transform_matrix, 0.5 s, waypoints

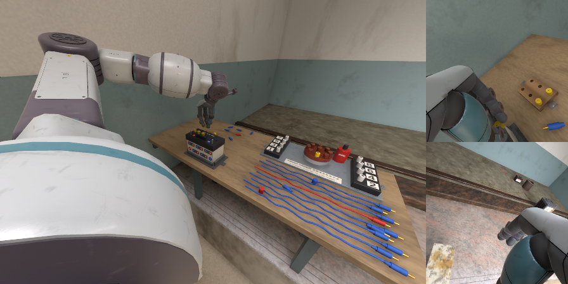R 805 -215 359, 0 0 -100, 100 -1 0, 119, tips 21 -14 152, 30 130 154, 6 130 155. L 410 785 171, 0 4 -100, 29 -96 -3, 6, tips 22 -43 153, 33 -68 155, 8 -70 155. Base. Head 70 31. Camera 193 84 496, 29 80 -52, 94 -34 0
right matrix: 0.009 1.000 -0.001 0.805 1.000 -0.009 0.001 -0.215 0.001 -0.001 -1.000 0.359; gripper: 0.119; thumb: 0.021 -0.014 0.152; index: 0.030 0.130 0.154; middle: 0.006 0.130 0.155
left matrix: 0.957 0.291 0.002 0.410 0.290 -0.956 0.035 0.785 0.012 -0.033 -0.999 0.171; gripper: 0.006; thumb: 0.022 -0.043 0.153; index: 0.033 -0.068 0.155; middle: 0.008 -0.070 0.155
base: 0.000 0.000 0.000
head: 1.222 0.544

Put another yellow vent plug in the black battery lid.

right matrix: 0.000 1.000 0.000 0.804 1.000 0.000 0.000 -0.215 0.000 0.000 -1.000 0.359
left matrix: 0.863 0.506 -0.018 0.391 0.506 -0.862 0.033 0.723 0.001 -0.038 -0.999 0.169; gripper: 0.000; thumb: 0.022 -0.055 0.149; index: 0.032 -0.063 0.153; middle: 0.008 -0.064 0.152
